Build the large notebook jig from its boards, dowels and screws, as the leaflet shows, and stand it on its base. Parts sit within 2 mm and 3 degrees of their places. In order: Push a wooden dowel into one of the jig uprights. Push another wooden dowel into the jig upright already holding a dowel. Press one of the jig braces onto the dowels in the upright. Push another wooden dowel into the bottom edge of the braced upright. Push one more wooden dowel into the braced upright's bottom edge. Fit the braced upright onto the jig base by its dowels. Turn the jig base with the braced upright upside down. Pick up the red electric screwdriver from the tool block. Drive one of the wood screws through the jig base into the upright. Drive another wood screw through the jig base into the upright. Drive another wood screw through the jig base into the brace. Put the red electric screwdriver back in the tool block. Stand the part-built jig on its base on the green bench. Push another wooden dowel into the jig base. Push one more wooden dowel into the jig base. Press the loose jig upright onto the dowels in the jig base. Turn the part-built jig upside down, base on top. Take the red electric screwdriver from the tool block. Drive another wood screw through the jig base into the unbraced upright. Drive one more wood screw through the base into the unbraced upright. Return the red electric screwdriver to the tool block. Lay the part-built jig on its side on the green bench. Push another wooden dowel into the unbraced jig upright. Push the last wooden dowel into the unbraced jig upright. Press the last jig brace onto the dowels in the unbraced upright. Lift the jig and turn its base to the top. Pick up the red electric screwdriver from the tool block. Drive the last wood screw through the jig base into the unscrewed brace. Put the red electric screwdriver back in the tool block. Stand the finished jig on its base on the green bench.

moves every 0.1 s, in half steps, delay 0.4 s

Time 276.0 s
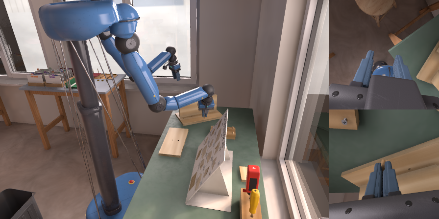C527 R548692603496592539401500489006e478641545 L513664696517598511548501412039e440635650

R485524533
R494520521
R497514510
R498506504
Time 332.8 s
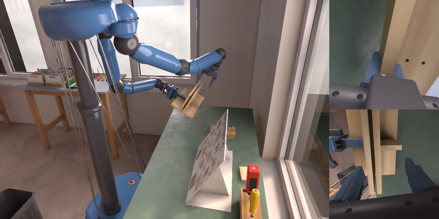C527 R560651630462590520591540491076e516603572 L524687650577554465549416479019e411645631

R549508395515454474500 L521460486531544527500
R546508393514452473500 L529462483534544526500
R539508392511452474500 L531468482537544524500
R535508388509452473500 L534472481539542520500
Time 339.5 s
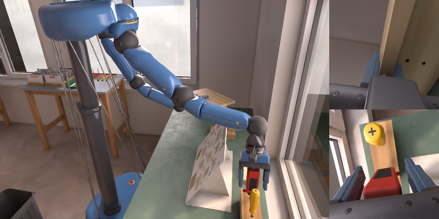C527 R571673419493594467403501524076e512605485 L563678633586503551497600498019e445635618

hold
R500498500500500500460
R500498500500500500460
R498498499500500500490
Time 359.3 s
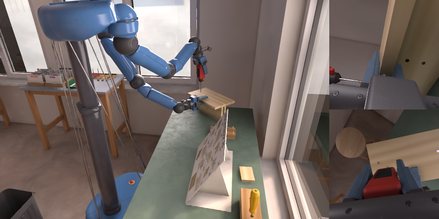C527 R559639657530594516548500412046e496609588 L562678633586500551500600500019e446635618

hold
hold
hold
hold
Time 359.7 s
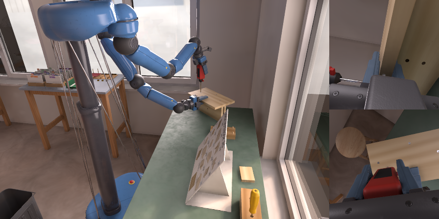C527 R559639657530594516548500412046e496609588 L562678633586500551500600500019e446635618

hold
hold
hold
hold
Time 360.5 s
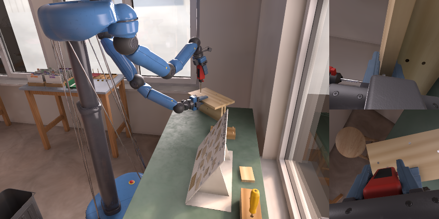C527 R559640657530594516548500412046e496610588 L562678633586500551500600500019e446635618

hold
hold
hold
hold
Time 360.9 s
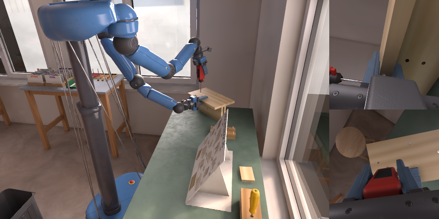C527 R559640657530594517549500413046e496610588 L562678633586500551500600500019e446635618

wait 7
R501518498
R499504497
R499492497
R499480497
R498464486500504504500
R502452470501508507500
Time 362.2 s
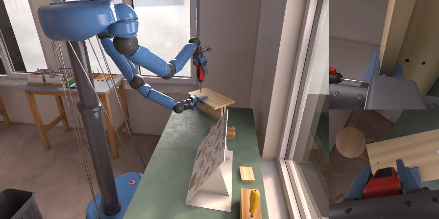C527 R559640657530594516548500412046e495610587 L562678633586500551500600500019e445635618

R509454442503514508500
R516462416503518508500
R529476400502520501500
R541486393502520492500
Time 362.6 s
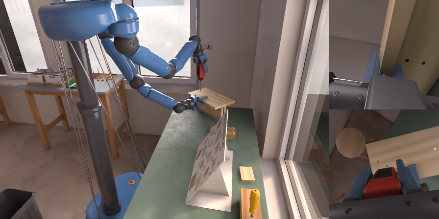C527 R559633654528595515544501410046e497609587 L562678633586500551500600500019e446635618

R553496392501516489500
R560500396501512489500
R562506397501510494500
R557510397499510497500
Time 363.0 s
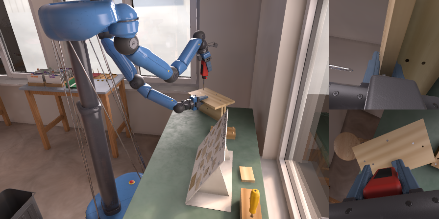C527 R566628633530594514531504405046e500615578 L562678633586500551500600500019e445635618

R546518396500508500500
R532528397500508504500
R507542403499512506500
R482554412497514505500
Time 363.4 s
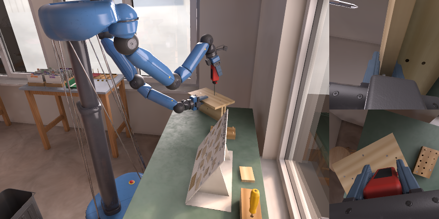C527 R579629610536593511523503403046e504620566 L562678633586500551500600500019e445635618

R458564429494514504500
R442568446493514501500
R446564466496512500500
R457556478497508501500
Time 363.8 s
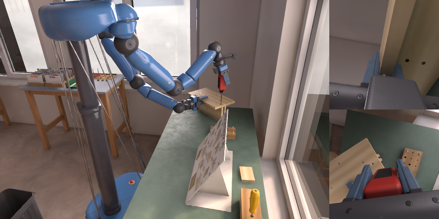C527 R582639589534594508515503401046e501626555 L562678633586500551500600500019e445635618

R476538490498504499500
R490522497
hold
R498500499
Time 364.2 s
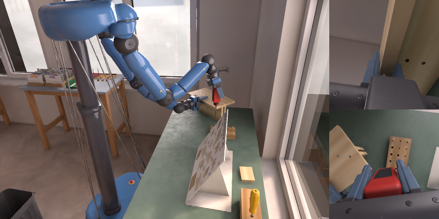C527 R571653580534594502506500400046e488636548 L562678633586500551500600500019e446635618

hold
hold
R500502500
R499508502
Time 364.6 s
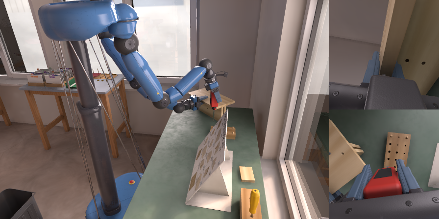C527 R570657579534594501506499400046e486637547 L562678633586500551500600500019e446635618

R499516502501498503500
R497520501
R498520499
R499518502501498498500
R497512501
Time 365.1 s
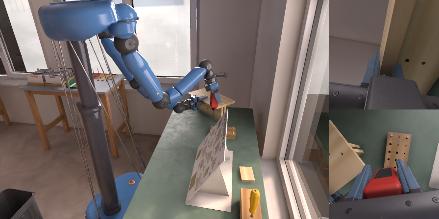C527 R570659579534594502506500400046e485637547 L562678633586500551500600500019e446635618

R497506501
hold
hold
hold
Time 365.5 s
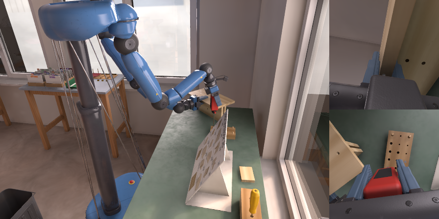C527 R570663579534594503507500400046e483638546 L562678633586500551500600500019e446635618

R498500499
R499504497
R499508497
R498510499
R498510499
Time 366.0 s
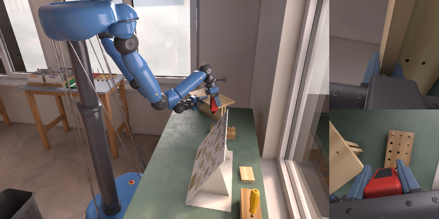C527 R570664580534594503507500400046e483638546 L562678633586500551500600500019e446635618

hold
hold
R498508499499500502500
R498510499
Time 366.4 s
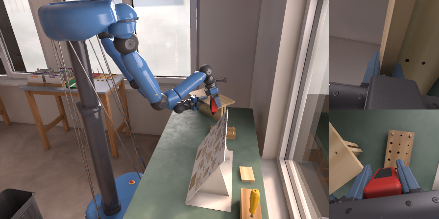C527 R570665579534594503507500400046e483638545 L562678633586500551500600500019e446635618

hold
hold
hold
hold
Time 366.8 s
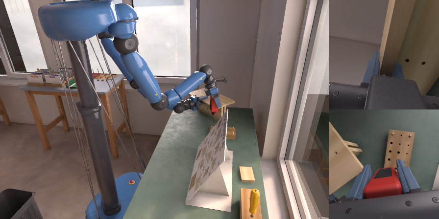C527 R570665579534594503507501400046e483638545 L562678633586500551500600500019e446635618

hold
hold
hold
hold
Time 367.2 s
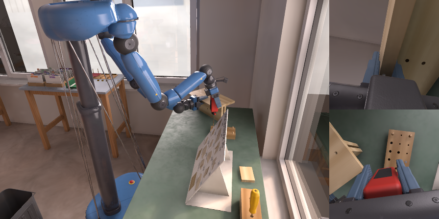C527 R570665579534594503507501400046e483638545 L562678633586500551500600500019e446635618

R498504499
R496498498
R498484499
R498470499498500499500
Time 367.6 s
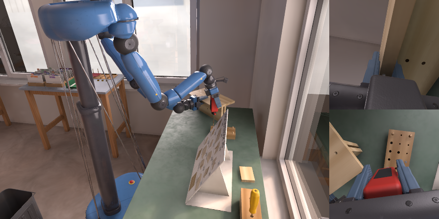C527 R570665579534594503507501400046e483638545 L562678633586500551500600500019e446635618

R500458500
R499456502
R497464501
R498474499
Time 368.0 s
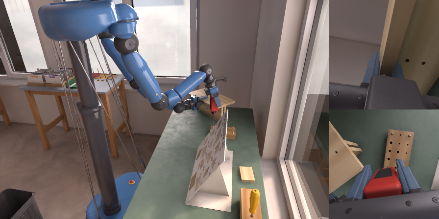C527 R570662579534594502507500400046e484638546 L562678633586500551500600500019e445635618

hold
R498494499
hold
hold
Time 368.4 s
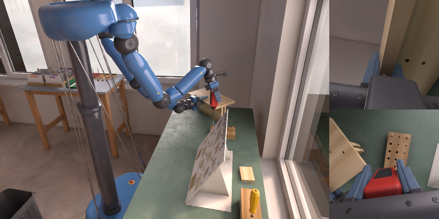C527 R570655579534594502507499400046e486637547 L562678633586500551500600500019e446635618

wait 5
R510492503499502502500
R525484508498502504500
R545470521497502505500
R559454530497502505500
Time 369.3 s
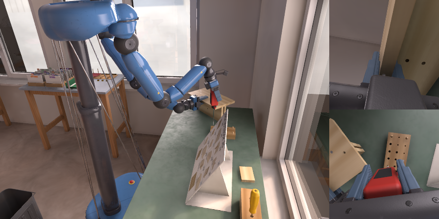C527 R570654579534594502507499400046e486637547 L562678633586500551500600500019e446635618

R560436537497498501500
R553422541499494497500
R537410546501486494500
R520410553505480491500
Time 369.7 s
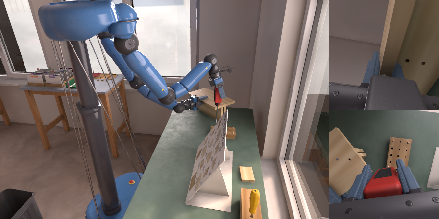C527 R579649584531595500506498400046e498630553 L562678633586500551500600500019e446635618

R505426565505478494500
R497450572505480498500
R491482567504486502500
R490506555501490503500
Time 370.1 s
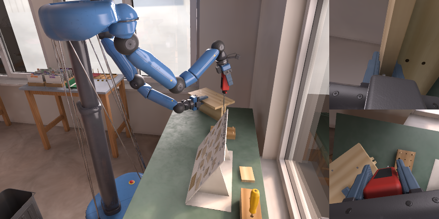C527 R588631594534594503515498401046e508619561 L562678633586500551500600500019e446635618

R492514534
R494510512
R496506503
hold
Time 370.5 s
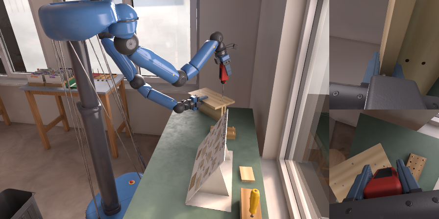C527 R587626609533594509527500404046e510613567 L562678633586500551500600500019e446635618

hold
hold
R496498498
R496502498499498502500
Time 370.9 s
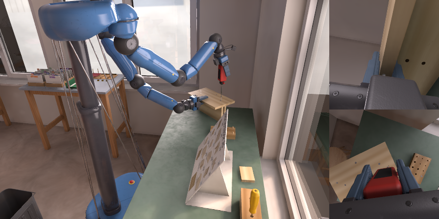C527 R587628611533594510527500404046e509614568 L562678633586500551500600500019e446635618

R498504499
R498506499
R497508501
R497508501
R498506499
R498506499
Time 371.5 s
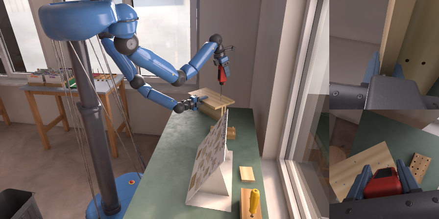C527 R587629610532594510528500404046e509614567 L562678633586500551500600500019e446635618

R498506499
R497506501
R497508501
R498508499
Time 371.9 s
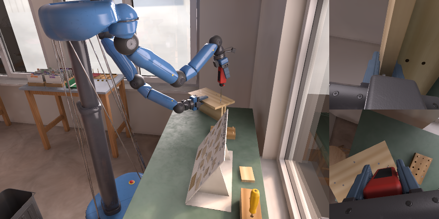C527 R586632610532594510528500404046e508615567 L562678633586500551500600500019e446635618

R498506499
R498506499
R496508498
R496506498
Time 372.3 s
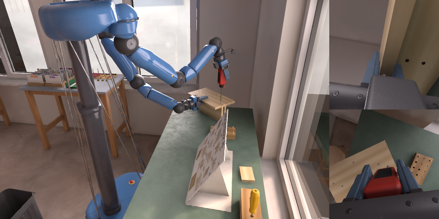C527 R586634611532594510528500404046e508616567 L562678633586500551500600500019e446635618

R498506499
R498496499
hold
hold
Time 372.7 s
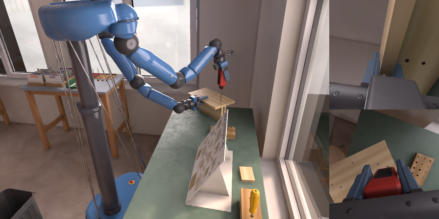C527 R586636610532594510528500404046e507617566 L562678633586500551500600500019e446635618

R498498499
hold
hold
hold
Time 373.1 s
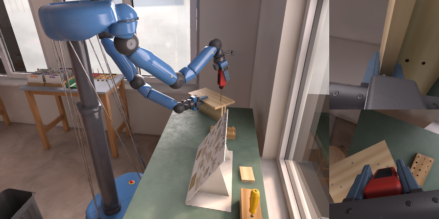C527 R586636610533594510528500404046e507617566 L562678633586500551500600500019e446635618

R498502499
R498508499
R498514499
R498520499
R498524499
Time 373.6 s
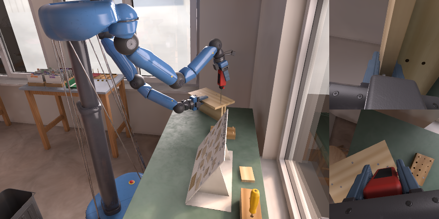C527 R586636610532594510528500404046e507617566 L562678633586500551500600500019e446635618

R498526499
R498528499
hold
R498530499
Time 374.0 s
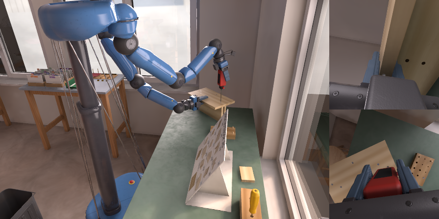C527 R586636610533594510528500404046e507617566 L562678633586500551500600500019e446635618

hold
hold
hold
R498530499
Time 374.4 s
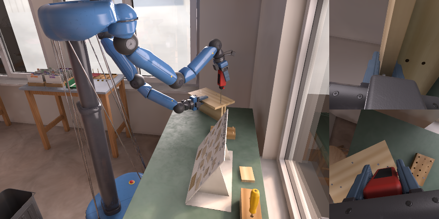C527 R586636610533594510528500404046e507617566 L562678633586500551500600500019e446635618

hold
hold
R498530499
hold
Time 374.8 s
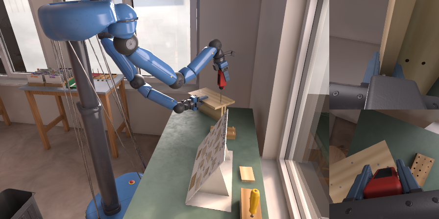C527 R586636611533594510529500404046e507617566 L562678633586500551500600500019e446635618

R498530499
hold
hold
R498530499
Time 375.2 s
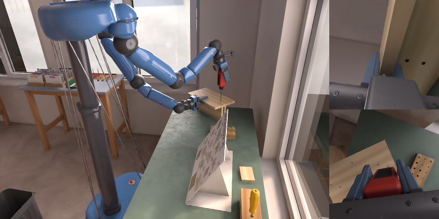C527 R586637611533594510529500404046e507617566 L562678633586500551500600500019e446635618

hold
R499530497
hold
R498530499
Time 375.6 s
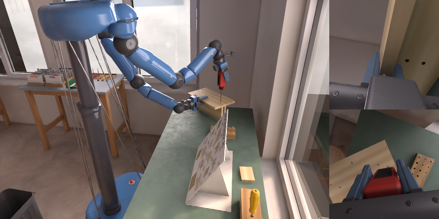C527 R586637611533594510529500404046e507617566 L562678633586500551500600500019e446635618

R498530499
R498530499
hold
R498530499
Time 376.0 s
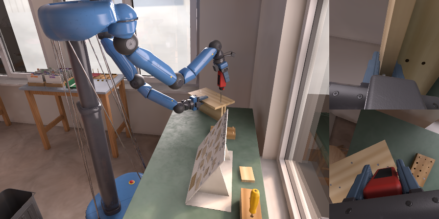C527 R586638610533594510529500404046e507617566 L562678633586500551500600500019e446635618

R498530499
R498530499
R498530499
R499530497
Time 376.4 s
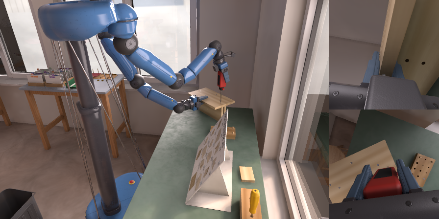C527 R586638611533594510529500404046e507617566 L562678633586500551500600500019e446635618

R499530497
hold
R498530499
R498530499
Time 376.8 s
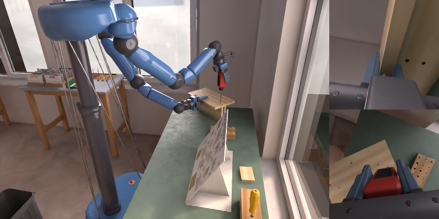C527 R586638611533594510529500404046e506618566 L562678633586500551500600500019e446635618

R498530499
hold
R499530497
R499530497
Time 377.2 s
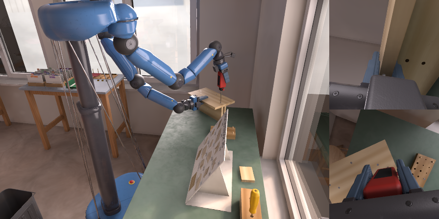C527 R586639611533594510529500404046e506618566 L562678633586500551500600500019e446635618

R498530499
R498530499
hold
R499530497
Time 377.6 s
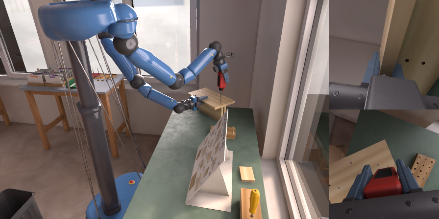C527 R586639611533594510529500404046e506618566 L562678633586500551500600500019e446635618

R499532497
hold
hold
hold
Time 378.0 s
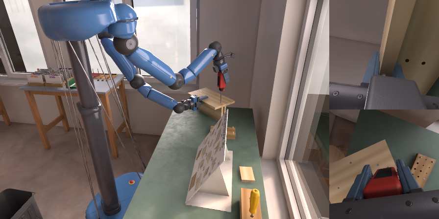C527 R586639611533594510530500404046e506618566 L562678633586500551500600500019e446635618

hold
hold
hold
hold
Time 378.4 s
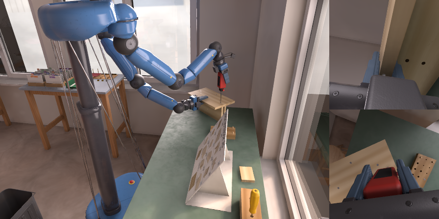C527 R586640611533594510530500404046e506618565 L562678633586500551500600500019e446635618

hold
R498528499
R498530499
hold
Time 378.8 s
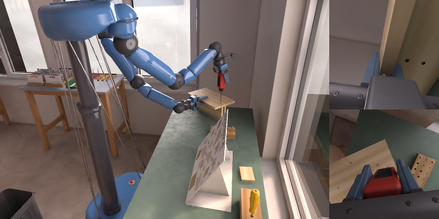C527 R586640611533594510530500404046e506618565 L562678633586500551500600500019e446635618

R499530497500504500500
R499532497
hold
hold
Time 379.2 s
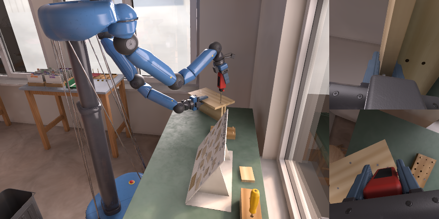C527 R586640611533594510530500405046e506618565 L562678633586500551500600500019e446635618

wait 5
R499530497
hold
hold
R499516497
R499504497
R499492497
R499480497
R503472486500504500500
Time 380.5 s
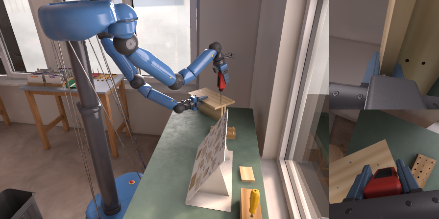C527 R586640611533594511530500405046e506618565 L562678633586500551500600500019e446635618

R506466471499510502500
R515476445501518503500 L498492499
R523490420501526503500 L498488499
R525504398501532503500 L498478504500494500500
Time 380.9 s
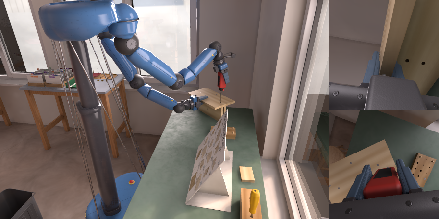C527 R586638610533594510528500404046e507617565 L562678633586500551500600500019e445635618

R523508388502536501500 L500468509498488504500
R519510384502536501500 L502458514495480506500
R517510383499536502500 L500456522488470510500
R515508382499538502500 L498460526480466517500
